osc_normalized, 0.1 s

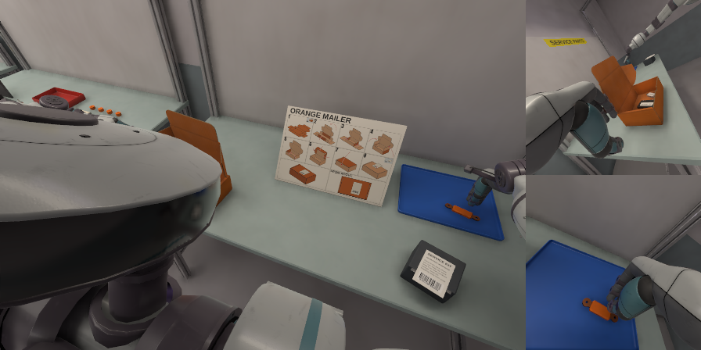R 840 -621 78, 0 0 -100, 95 -31 0, 0, tips 21 49 153, 30 66 155, 6 65 154. L 583 622 165, 18 -38 -91, -39 82 -42, 44, tips 21 -25 153, 30 -90 154, 6 -90 154. Base. Camera 66 -197 772, 64 29 -71, 38 -92 -3

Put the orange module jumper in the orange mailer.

[-0.002, 0.002, -0.014, 0.000, 0.000, 0.000, 0.39, -0.001, -0.033, -0.006, 0.000, 0.031, -0.007, 0.000, 0.040, -0.005, 0.000, 0.000, 0.000, 0.000, 0.000, 0.000, 0.26, 0.000, 0.000, 0.000, 0.000, 0.000, 0.000, 0.000, 0.000, 0.000, 0.000, 0.000, 0.000]
